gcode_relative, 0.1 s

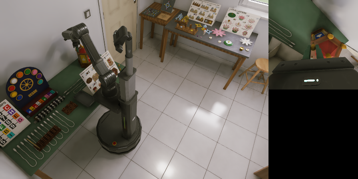R 626 -194 247, 0 0 -100, 69 -72 0, 17. Base. Camera -686 750 1469, 33 -53 -78, -84 -54 1

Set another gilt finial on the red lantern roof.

G91 G1 X-0.2 Y-0.2 Z-1.2 A0.0 B0.0 C0.0 S0.0
